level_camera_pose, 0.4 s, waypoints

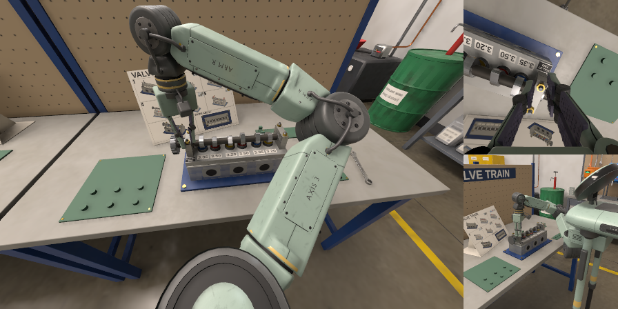R -132 284 354, 0 100 0, -88 0 -48, 20. Base. Head -7 45. Camera 459, 0 70 71, 100 0 0
R467571338500600500412500452020 B500500500 E500500

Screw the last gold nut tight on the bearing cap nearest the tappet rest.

R467571339500600500433500426021
